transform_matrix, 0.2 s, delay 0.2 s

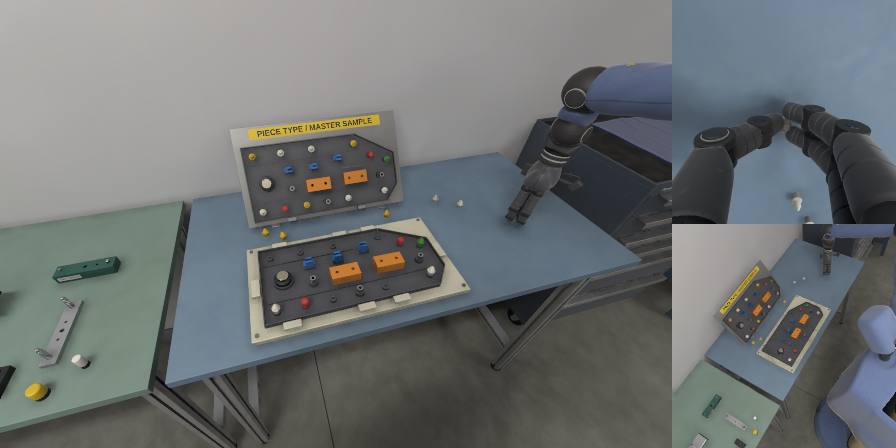R 765 -563 23, -5 7 -100, -68 73 8, 0, tips 0 -11 176, 15 7 177, -15 13 178. Head -2 43. Camera 139 -11 595, 73 -2 -68, -3 -100 -1
matrix: -0.732 -0.680 -0.049 0.765 -0.682 0.729 0.067 -0.563 -0.010 0.083 -0.997 0.023; gripper: 0.000; thumb: 0.000 -0.011 0.176; index: 0.015 0.007 0.177; middle: -0.015 0.013 0.178
head: -0.026 0.750

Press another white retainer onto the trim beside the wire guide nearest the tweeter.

matrix: -0.731 -0.680 -0.049 0.765 -0.682 0.728 0.068 -0.563 -0.010 0.083 -0.996 0.045; thumb: 0.000 -0.007 0.175; middle: -0.015 0.007 0.176
